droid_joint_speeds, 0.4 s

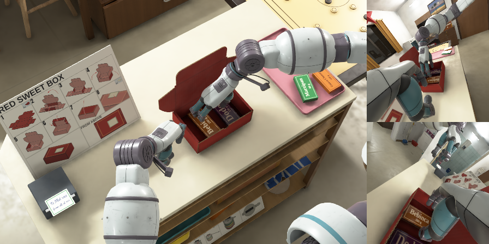R joints 94 34 -83 97 88 -52 -34, 698 50 105, 13 2 -99, 1 100 2, 69, tips 21 13 153, 30 103 154, 6 102 154. L joints 47 60 -20 116 93 -67 -26, 606 261 190, 1 -20 -98, -50 85 -18, 16, tips 24 -33 133, 26 -84 136, 9 -54 93. Torso joints 487. Base. Camera -32 662 1627, 42 -29 -86, -55 -84 1

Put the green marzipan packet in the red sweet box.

[0.07, 0.32, -0.04, 0.38, -0.49, 0.05, 0.84, 0.18, 0.000, -0.035, 0.000, 0.000, 0.034, 0.000, 0.000, 0.035, 0.000, 0.00, 0.00, 0.00, 0.00, 0.00, 0.00, 0.00, 0.87, 0.000, 0.000, 0.000, 0.000, 0.000, 0.000, 0.000, 0.000, 0.000, -0.002, 0.000, 0.000, 0.000]
